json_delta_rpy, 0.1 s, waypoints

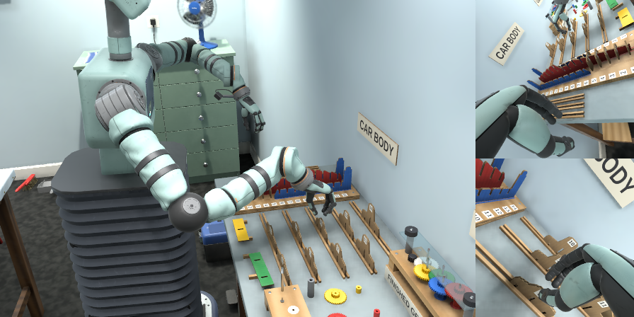R 544 -255 59, 3 0 -100, 100 8 3, 12, tips 13 27 104, 18 52 105, 3 52 105. L 408 192 137, 0 0 -100, -70 71 0, 30, tips 12 -18 105, 18 -60 106, 4 -61 105. Base. Camera 265 -1310 751, 5 90 -43, 100 -8 -5

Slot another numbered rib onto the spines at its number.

{"right": {"position": {"x": 4.0, "y": -8.0, "z": -2.6}, "rotation": {"roll": -0.2, "pitch": -0.2, "yaw": -0.1}, "thumb": {"thumb_x": 0.1, "thumb_y": 1.1, "thumb_z": 0.0}, "index": {"index_x": 0.0, "index_y": 0.1, "index_z": 0.0}, "middle": {"middle_x": 0.1, "middle_y": -0.8, "middle_z": -0.1}}, "left": {"position": {"x": -0.3, "y": 0.9, "z": 0.4}, "rotation": {"roll": 0.0, "pitch": 0.0, "yaw": -0.5}, "thumb": {"thumb_x": -0.3, "thumb_y": -0.1, "thumb_z": 0.0}, "index": {"index_x": 0.0, "index_y": -0.1, "index_z": 0.0}, "middle": {"middle_x": 0.3, "middle_y": -0.3, "middle_z": 0.0}}, "base": {"forward": 0.1, "left": 0.5, "turn_left": 0.0}}
